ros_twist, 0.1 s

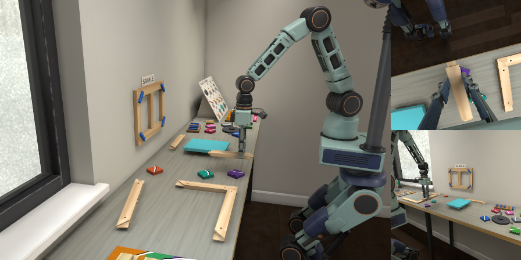R 402 194 904, -1 0 -100, -13 99 0, 33. Base. Camera 136 1429 1362, 34 -90 -28, -93 -36 1

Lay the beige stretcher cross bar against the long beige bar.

twist: {linear: {x: 0.000, y: 0.000, z: 0.000}, angular: {x: 0.00, y: 0.00, z: 0.00}}
gripper: {position: 0.024}
cmd_vel: {linear: {x: 0.001, y: 0.021}, angular: {z: 0.00}}
